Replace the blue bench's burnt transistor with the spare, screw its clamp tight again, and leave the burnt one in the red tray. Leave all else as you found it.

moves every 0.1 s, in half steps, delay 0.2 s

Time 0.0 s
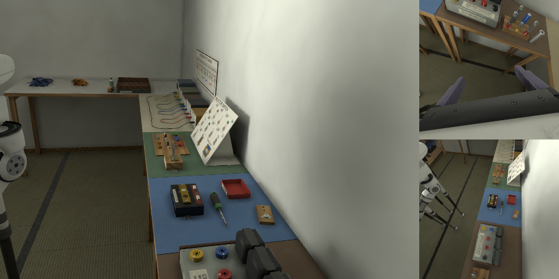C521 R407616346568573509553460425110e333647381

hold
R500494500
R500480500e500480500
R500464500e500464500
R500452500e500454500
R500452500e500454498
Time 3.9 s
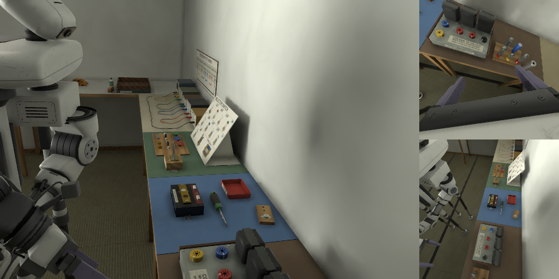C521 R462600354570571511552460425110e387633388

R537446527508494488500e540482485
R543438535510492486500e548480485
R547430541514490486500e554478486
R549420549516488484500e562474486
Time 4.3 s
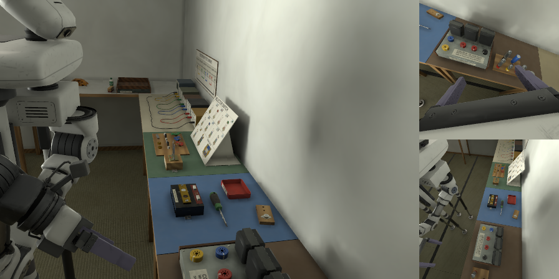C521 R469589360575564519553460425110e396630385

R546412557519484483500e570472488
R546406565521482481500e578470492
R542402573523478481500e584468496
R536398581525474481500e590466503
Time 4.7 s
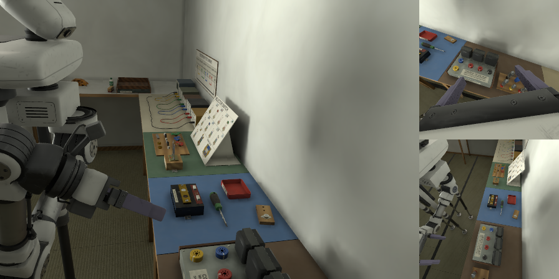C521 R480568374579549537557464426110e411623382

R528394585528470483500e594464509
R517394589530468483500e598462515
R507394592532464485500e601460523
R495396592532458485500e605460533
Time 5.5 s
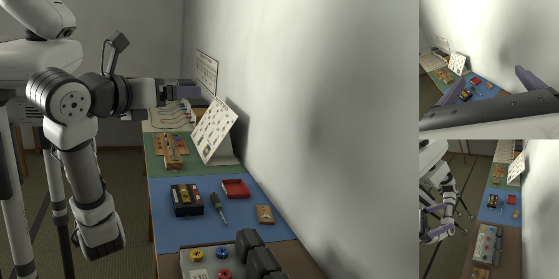C521 R482527409551508586585478451110e452607392

R449434549528438495500e594458579
R447446535526436497500e586464586
R447458521524434499500e578460588
R452470507522432499500e571464596
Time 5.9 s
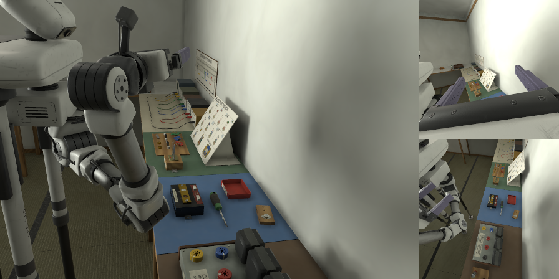C521 R471513419509487599598482489110e472598408

R460482495518432499500e561464598
R468494487514434498500e553462600
R477504479512434496500e545464601
R489512476510436494500e535468597
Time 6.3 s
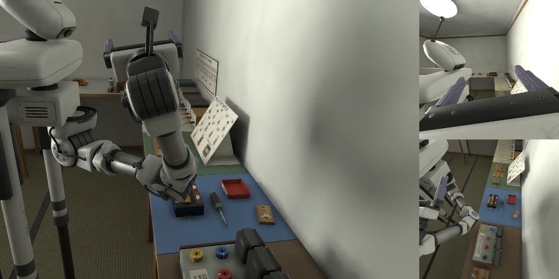C521 R462509418462474588592480534110e485590428

R501520474508438494500e527472593
R511526472508442494500e521472593
R519530475506444492500e515470590
R525536479504448492500e510474584
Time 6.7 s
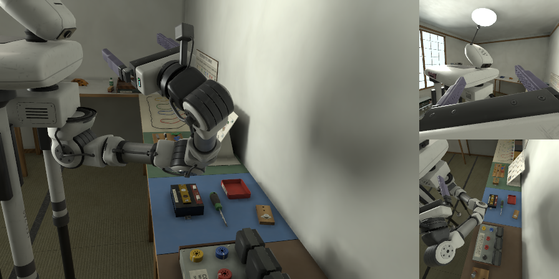C521 R462513413426470560567473569110e492583449

R530536485504454492500e504478578
R534536489504460490500e500478568
R534534491502464490500e498480556
R532530495502468492500e497484552
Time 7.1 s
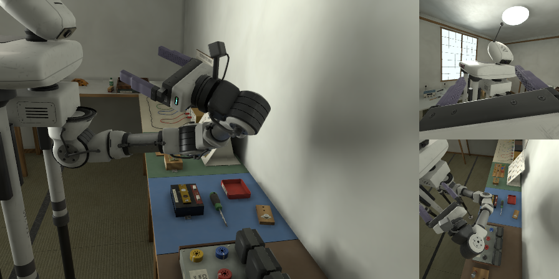C521 R468520409408474530538467587110e493578465

R530528499502474494500e497488542
R526522501502478494500e495490538
R518518501502484494500e495490528
R512512500500490496500
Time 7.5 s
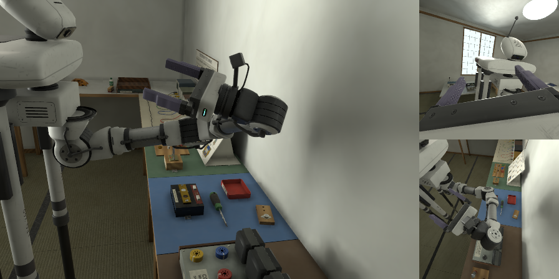C521 R475526409403478510517464592110e492576475

R506506500500496498500
hold
hold
hold
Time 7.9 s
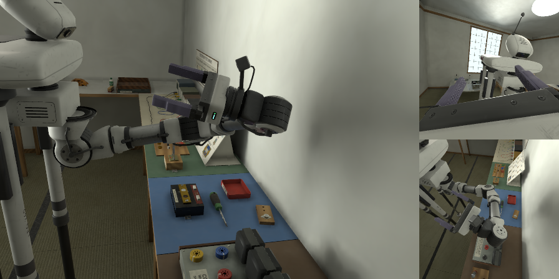C521 R476528409402480505512464592110e492575477

R500502500500498500500
R504506502502494498500
R508514506502490494500
R512524508504484492500
R518534511504478488500
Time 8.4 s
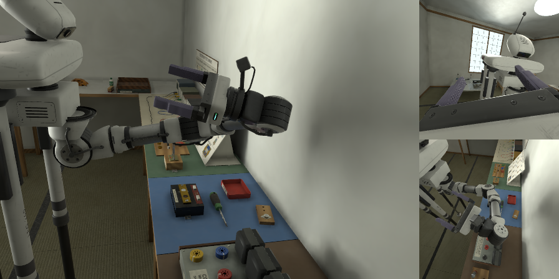C521 R477529410402482501508463592110e491575479

R526544517506472486500
R531552521509468482500
R537562529511464480500e476498579
R545572535513458476500
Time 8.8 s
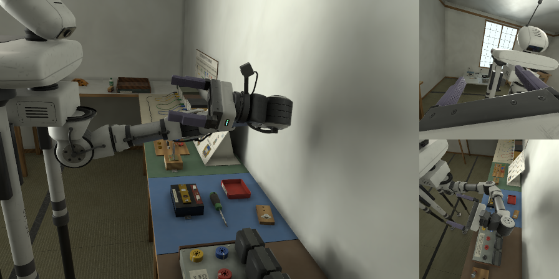C521 R482538413402492481486458590110e489576490

R553582546513456474500
R558590558515454472500
R564598570517452470500e445502598
R566602584521452469500
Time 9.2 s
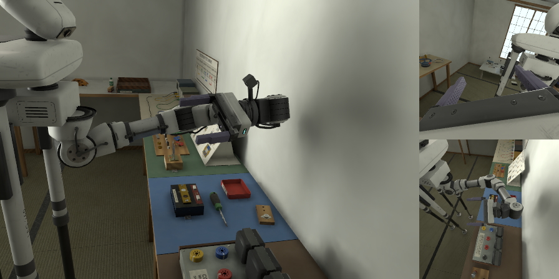C521 R493555422413512452452456576110e482577509

R565606598523452467500
R563608614525454467500
R556608628527454467500e411500588
R548604639529456469500e404496581
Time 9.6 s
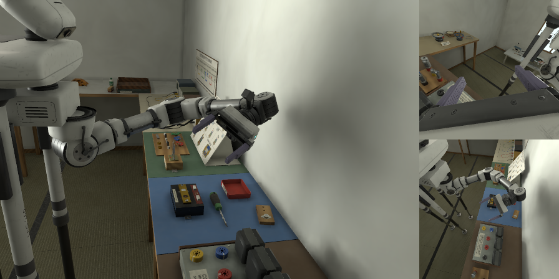C521 R506578443441539430420461546110e467578530

R538600649531460469500e404500571
R528596653531464471500e404502561
R516590655533466475500
R504580654533470479500
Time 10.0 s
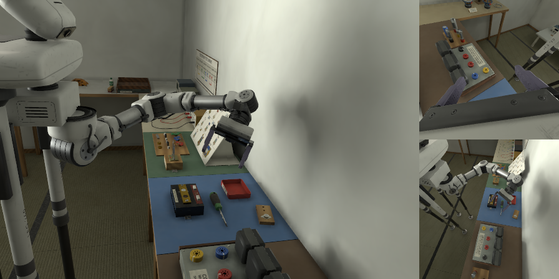C521 R514600475474564428404474512110e446578546

R492570648531474481500
R484564638528478483500
R478556625528480487500
R475546609526484489500
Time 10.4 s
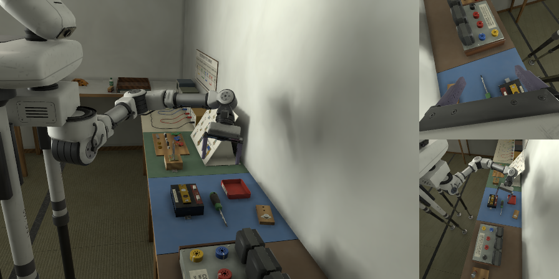C521 R513616506498581441401489488110e426580554

R473536593522486491500
R476528575516490494500
R480520557512492496500
R487514538510494498500
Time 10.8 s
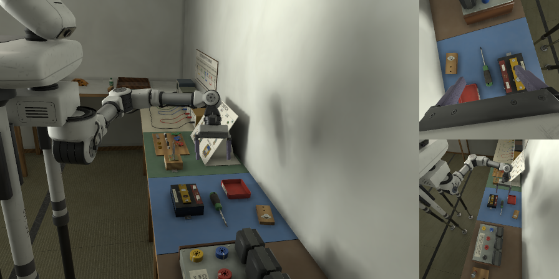C521 R507624527509589455403498477110e413580556

R493508518
R498502506502500500500
hold
R500500500
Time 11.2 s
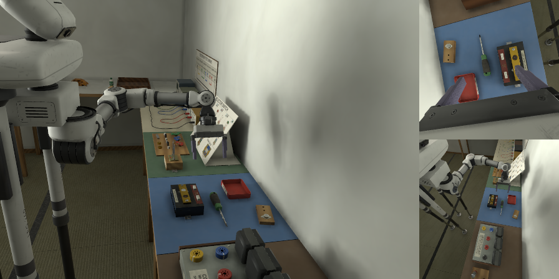C521 R505626532511591459403500474110e410580556

hold
R500506500500500500460
R504516502500500500460
R508536506500500500460
R514562512
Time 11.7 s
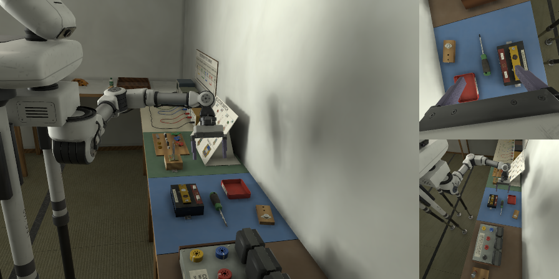C521 R506628532511591459403500474110e410580557

R518582517
R517590519500500500460
R516582516500500498473
R512558512
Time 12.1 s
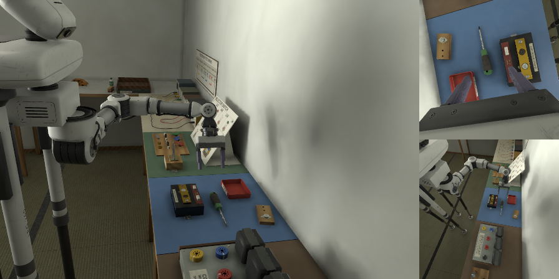C521 R509643535511591459403500474069e413589557

R508532508
R504514504
hold
hold
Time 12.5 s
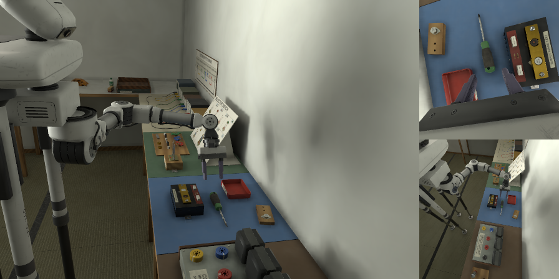C521 R510652537511590459403500474056e415593557

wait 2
R500512494
R502530486
R507554474
R511570468500498502500
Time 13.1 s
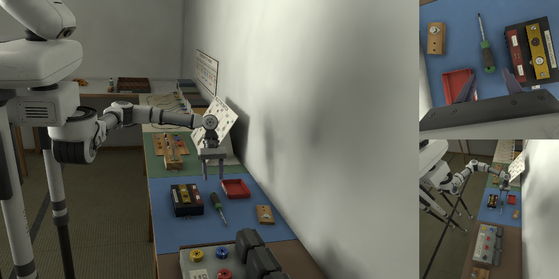C521 R510653536511591459403500474056e415595557

R509566470
R507550478
R504532484
R502522490
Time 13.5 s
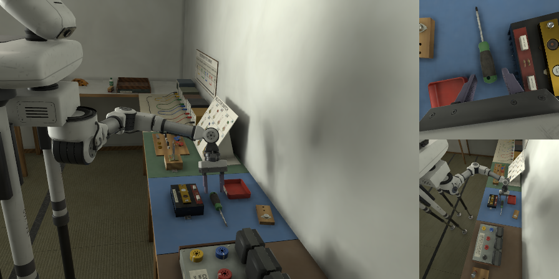C521 R512666531511591459404500473056e418601556

R500510494
R500504498
hold
hold
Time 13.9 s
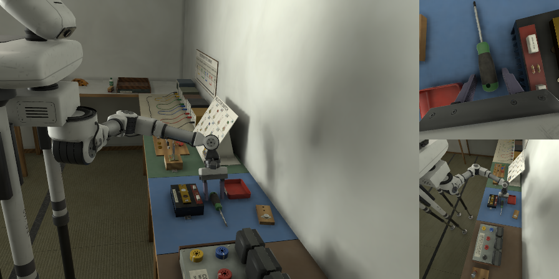C521 R513670528511591459404500473056e418603556

R500500500500500500460
R500500500500500500460
R500500500500500500460
R500500500500500500460
R500500500500500500466
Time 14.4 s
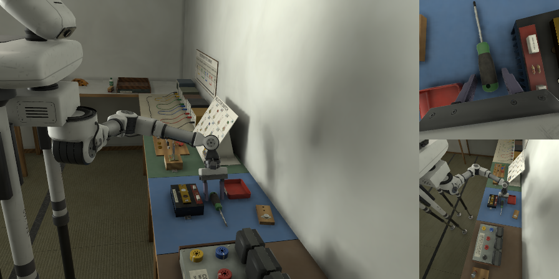C521 R513670529511591459404500473034e418603556

hold
R500496500
R500484500502500498500
R502466502504502496500
R510442508514510488500
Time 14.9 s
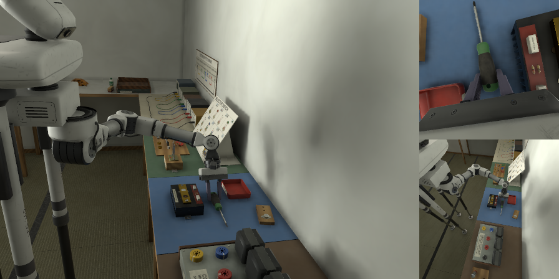C521 R513670529511591459404500473033e418602556

R518424515525518479500
R522416515535524471500
R524416515541528467500
R524418507547530467500
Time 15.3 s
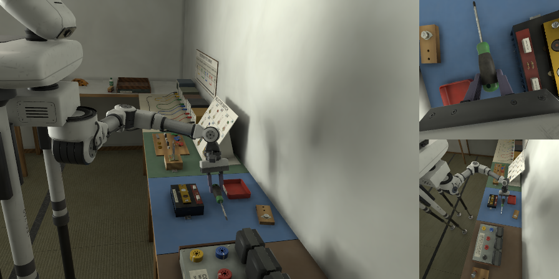C521 R515657531518594471402513483033e416592557

R520422499551530467500
R516424488553532471500
R511426478555532476500
R507430468557530478500
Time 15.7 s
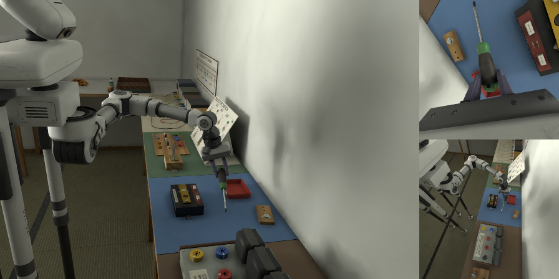C521 R520640532537593499408536514033e412577556

R503438460557528480500
R497448452559526482500e520464487
R494458444560524484500e536494493
R492472438562522488500e560500490
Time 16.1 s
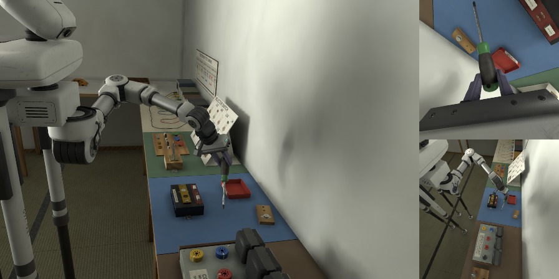C521 R521626525553581527421535550033e414564552

R492486436562518490500e583500482
R490508438556514492500e595510479
R490528446546512495500e595512473
R495536468528506497500
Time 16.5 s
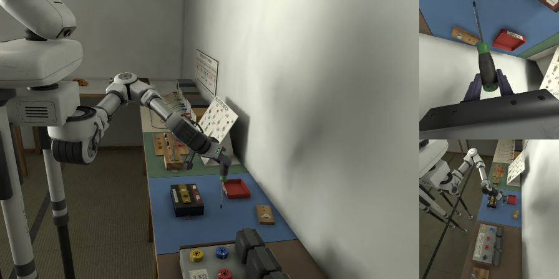C521 R519621511565558550433513573033e430565549

R498534486
R498522498502500500500
hold
hold
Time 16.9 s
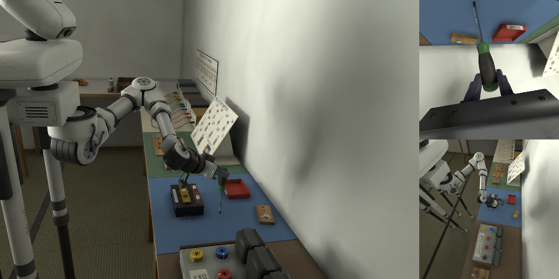C521 R518628505568547556436501577033e440568546

R500500500
R500500500500500500507
R500504500
R500510500
R500512500
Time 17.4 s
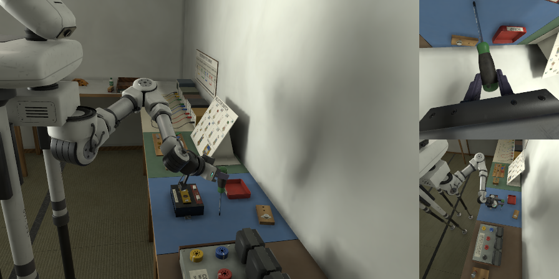C521 R518629506568547556436501577033e440568546

R500512500
R500500500
hold
R502500500500500502507
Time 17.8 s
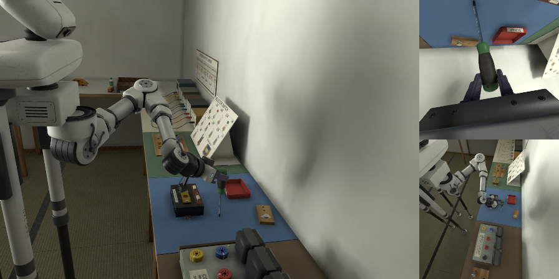C521 R518630506568547556436501577033e441568546

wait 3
R500504500
R502508500496502504500
R502512500490502514500
R500514500481500523500
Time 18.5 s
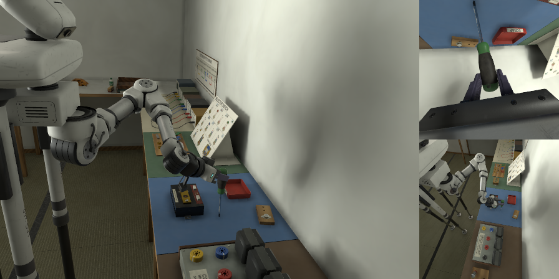C521 R518630506568547556436500577033e440568546

R498514500475500529507
R498514500475500531500
R498512498475502531500
R498512498475502529500
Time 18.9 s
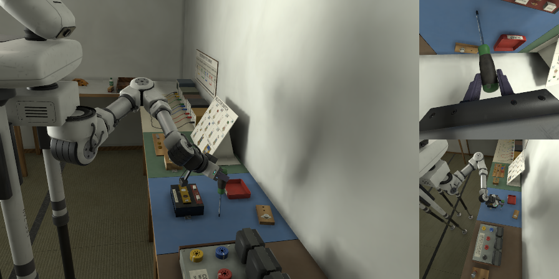C521 R518631506559564549436500577033e436567548

R498510500475500529500
R498510500477500529500
R500510498477502529500e500518506
R498508498475500529507
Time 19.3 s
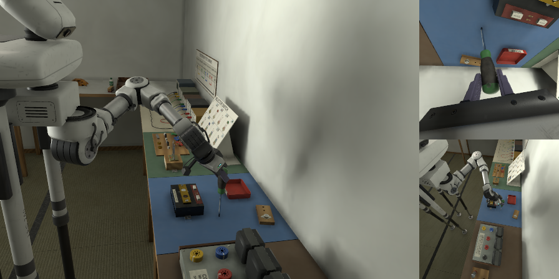C521 R518632505544582536436500577033e433567549

R498508498475500529500
R498508498477500529500
R498508498477502529500
R498508498477502529500
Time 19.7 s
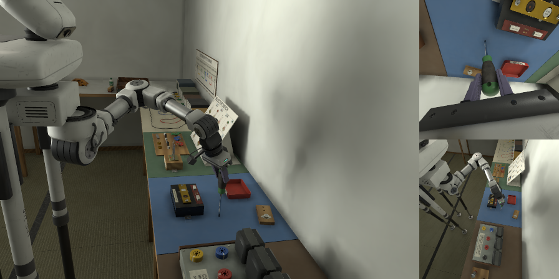C521 R518633505525594521436500577032e435571549

R498508498475500529500
R496508498477500529500
R498508498485500520500
hold
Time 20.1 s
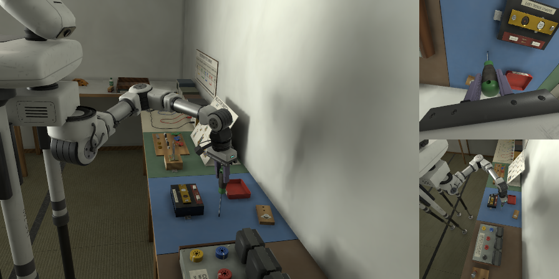C521 R517633505506600504436501577032e439575549

hold
hold
R500490500500500502490
R498470502
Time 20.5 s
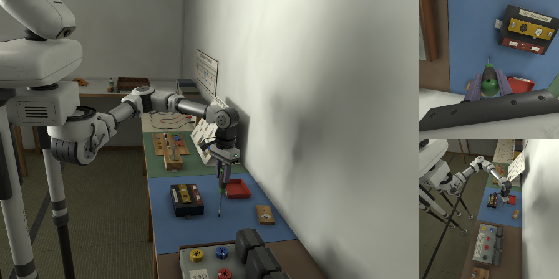C521 R517633504500600500436500577032e439575548

R498438502500502500500
R492418504500504498500
R470420507500514500500
R444436514500524500500
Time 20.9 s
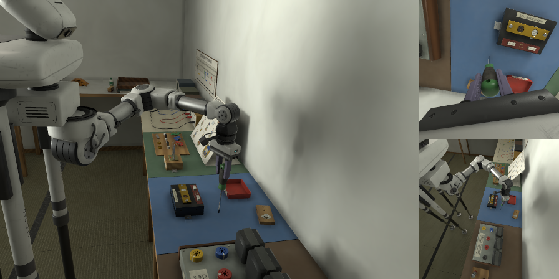C521 R517624505500600500437500577032e438570548

R415460522500538500500
R395482527500548500500
R387498527500552500500
R395506525502548500500
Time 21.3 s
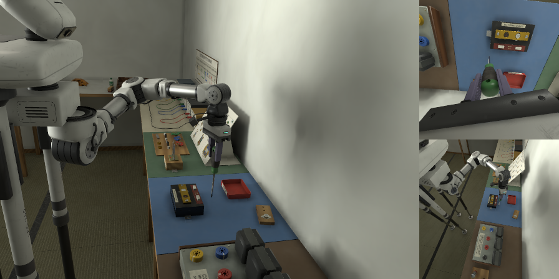C521 R503612508500600500455500589031e423569552

R425514518502534500500
R458520511500520502500
R482516503500510502500
hold
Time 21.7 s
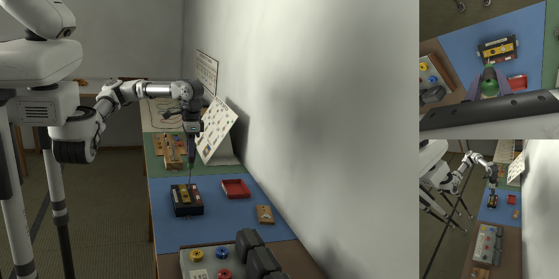C521 R484614512501600500483500598031e407575556

R500500500
hold
R502500498
R508504488
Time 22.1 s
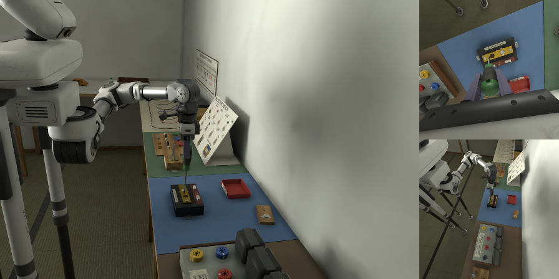C521 R483615512500600500486500599031e407575556

R513510478
R513512476
R511510482
R506508490
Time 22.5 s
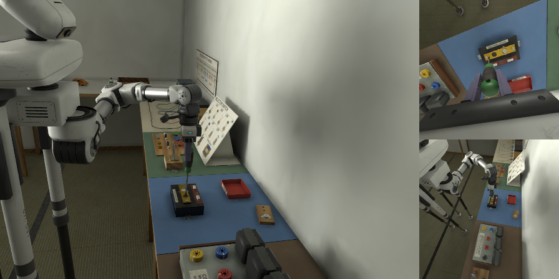C521 R485617509500600500485500599031e411575556

R502510496
R500514500
R500516504498492500500
R498512502498454500500
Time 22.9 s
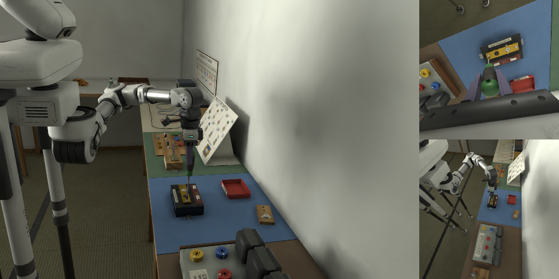C521 R486620508500600500485500599031e412576556

R496508502498414500500
R498508498500392502500
R500508502498386504500e490456490
R498508500498386502500e488454488
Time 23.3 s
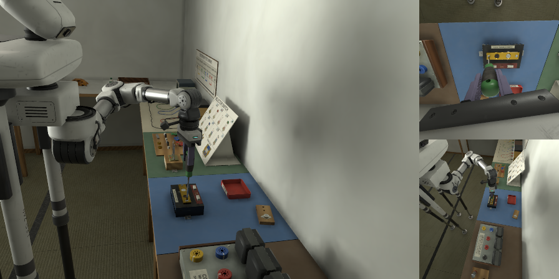C521 R485620508501600500438501579031e409572555

R498508500498386502500e486456488
R498508498498388502500e492464488
R498508498498386502500e496492498
R500508498498386502500e500498500
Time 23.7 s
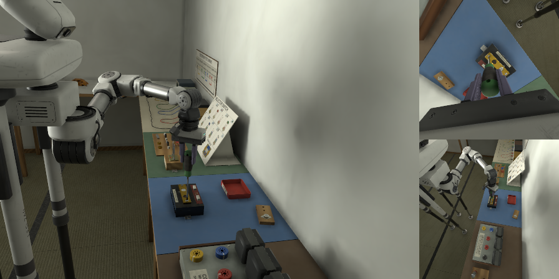C521 R485620508501600500400501498031e407562552

R500508500496386502500e502508502
R500508500496388502500e498504502
R498508496498388500500e500512504
R498508496498386500500e498506502
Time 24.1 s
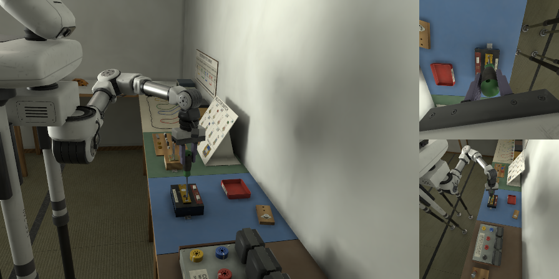C521 R485620508500600500426500432031e407562552

R502508496498386502500e502508504
R502508500496386502500e498494498
R500508500496386500500e498502500
R502508498498386500500e498498500
